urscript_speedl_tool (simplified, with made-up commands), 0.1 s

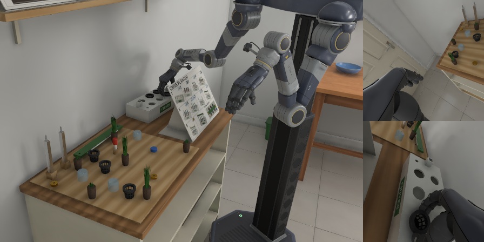R -48 744 1856, 0 100 0, -79 0 -61, 44, tips 15 16 124, 24 75 125, 6 75 125, -10 43 56, -22 42 51. L 227 451 1046, 0 100 0, 81 0 59, 96, tips 15 12 123, 21 -106 124, 4 -106 125, -13 -107 122, -28 -104 102. Base. Camera 835, 2 45 89, 100 -5 0

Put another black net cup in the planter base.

right: speedl(in_tool([0.004, 0.000, -0.013, 0.00, 0.00, 0.00]), a=5)
right: rq_move(129)
right: set_thumb([-0.005, -0.019, 0.001])
right: set_index([0.001, 0.022, 0.001])
right: set_middle([0.000, 0.022, 0.002])
right: set_ring([0.000, 0.000, 0.000])
right: set_little([0.000, 0.000, 0.000])
left: speedl(in_tool([0.000, 0.000, 0.000, 0.00, 0.00, 0.00]), a=5)
left: rq_move(0)
left: set_thumb([0.000, 0.000, 0.000])
left: set_index([0.000, 0.000, 0.000])
left: set_middle([0.000, 0.000, 0.000])
left: set_ring([0.000, 0.000, 0.000])
left: set_little([0.000, 0.000, 0.000])
set_base([0.000, 0.000, 0.00])
